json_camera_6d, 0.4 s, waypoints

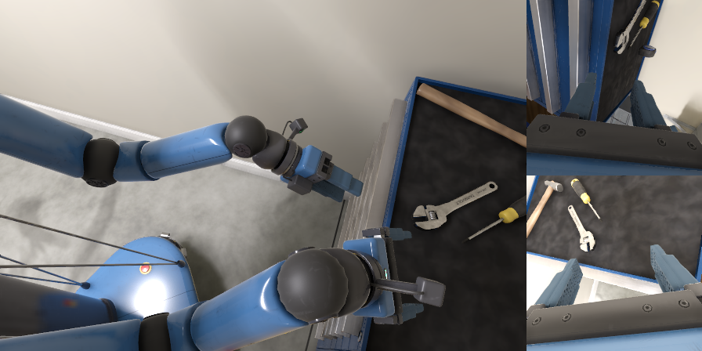R 212 143 540, 72 12 69, 7 97 -24, 94. L 161 29 699, 86 44 27, 40 -25 -88, 48. Camera 1700, -5 -43 -90
{"right": {"position": [0.212, 0.143, 0.540], "rotation": [0.695, -0.217, -0.685, 0.069, 0.969, -0.237], "gripper": 0.094}, "left": {"position": [0.161, 0.029, 0.699], "rotation": [0.321, -0.864, 0.389, 0.401, -0.248, -0.882], "gripper": 0.048}}

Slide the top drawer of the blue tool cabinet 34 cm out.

{"right": {"position": [0.212, 0.143, 0.539], "rotation": [0.696, -0.217, -0.685, 0.069, 0.969, -0.237], "gripper": 0.094}, "left": {"position": [0.165, 0.071, 0.785], "rotation": [0.321, -0.864, 0.389, 0.400, -0.248, -0.882], "gripper": 0.048}}
